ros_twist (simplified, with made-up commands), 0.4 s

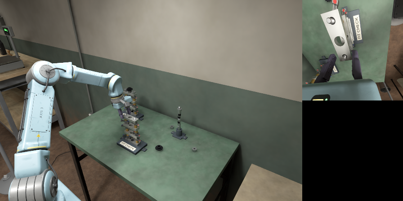R 574 136 189, 2 -20 -98, -100 0 -2, 43. Base. Camera -26 -592 767, 67 58 -47, 63 -77 -5

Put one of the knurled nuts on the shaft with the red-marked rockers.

twist: {linear: {x: 0.080, y: -0.044, z: 0.125}, angular: {x: -0.04, y: 0.01, z: 0.05}}
gripper: {position: 0.043}
cmd_vel: {linear: {x: 0.000, y: 0.000}, angular: {z: 0.000}}
